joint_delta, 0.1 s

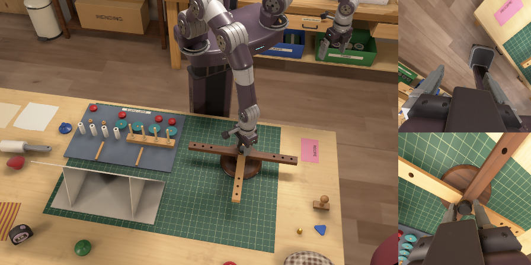R joints -7 36 57 65 -1 22 -91, 440 -144 101, -1 -1 -100, 99 14 -1, 42. L joints 35 14 7 134 0 25 -35, 285 345 313, 0 0 -100, 0 -100 0, 94. Torso joints 938. Base. Camera 1168 -665 1311, -57 25 -78, 42 91 -1

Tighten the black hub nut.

R502501496505505495208500 B500500500
